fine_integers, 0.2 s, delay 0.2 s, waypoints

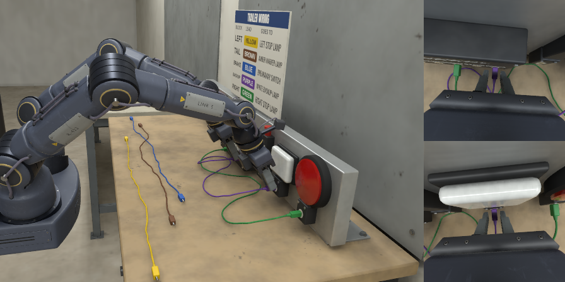R 683 -287 62, 46 0 -89, -1 -100 0, 26. L 663 -64 61, 46 0 -89, 0 -100 0, 26. Base. Camera 261 -1113 496, 28 90 -33, 96 -28 4
68343,-28728,6180,-30503,90,-7513,2574,66279,-6428,6106,30467,-32,7484,2587,0,0,0

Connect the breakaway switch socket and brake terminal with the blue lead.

68255,-28722,6158,-30522,76,-7465,2574,66194,-6429,6209,30528,135,7452,2587,96,-13,5
